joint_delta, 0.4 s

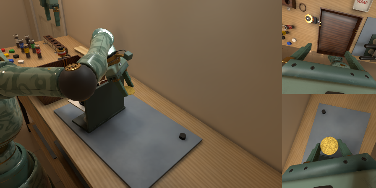R joints 122 63 -107 116 -147 119 68, 494 -378 214, 27 -39 -88, -84 -54 -2, 56. L joints 142 44 -111 98 161 -118 91, 466 235 337, -1 1 -100, 0 -100 -1, 110. Torso joints 285. Base. Camera 45 -960 694, 55 61 -56, 76 -65 4

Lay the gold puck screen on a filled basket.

R552410545565595643652497 B500500500
